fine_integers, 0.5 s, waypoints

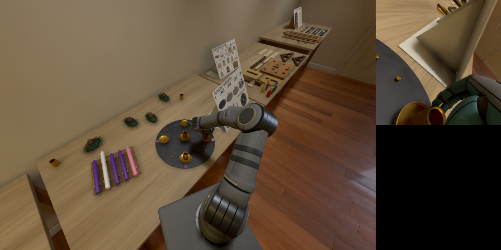R 480 -187 63, 0 0 -100, 37 -93 0, 38, tips 13 14 104, 18 64 105, 4 64 105. Base. Head -22 48. Camera 13 129 764, 62 -25 -74, -37 -93 0
47959,-18713,6255,-30843,-5935,23,3775,1297,1380,10402,1789,6423,10496,396,6408,10507,0,0,0,-3833,8369

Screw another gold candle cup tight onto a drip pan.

47863,-18568,6238,-21762,-22581,-70,3803,1270,1399,10405,1731,6420,10497,399,6390,10503,2,-1,-1,-3828,8369
